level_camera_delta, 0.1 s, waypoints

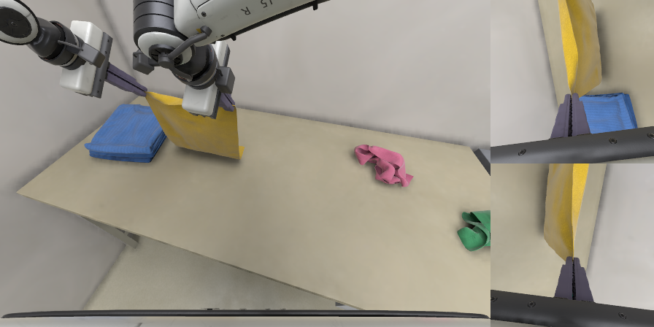R -42 253 405, 18 76 62, 21 -64 73, 2. L -293 254 478, 18 76 62, -22 64 -73, 3. Base. Head 0 50. Camera 1369, 0 77 64, 100 0 0

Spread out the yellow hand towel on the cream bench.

R491528470491501503498 L491528470492500503497 E499499
